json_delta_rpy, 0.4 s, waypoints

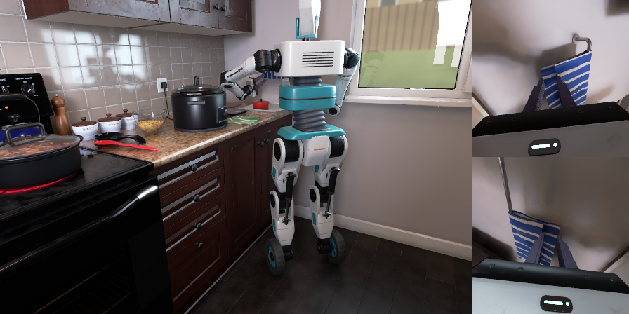R 546 -97 1105, 85 -38 37, 27 -28 -92, 32. L 677 30 1108, 48 -79 38, -27 28 92, 32. Base. Camera -1442 732 1226, 93 -21 -31, -23 -97 -3

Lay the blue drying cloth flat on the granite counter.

{"right": {"position": {"x": 32.7, "y": -34.4, "z": -0.2}, "rotation": {"roll": -0.4, "pitch": -0.7, "yaw": -0.1}}, "left": {"position": {"x": 35.9, "y": -35.1, "z": -0.5}, "rotation": {"roll": -0.4, "pitch": -0.7, "yaw": -0.1}}, "base": {"forward": -0.1, "left": 0.0, "turn_left": 0.0}}
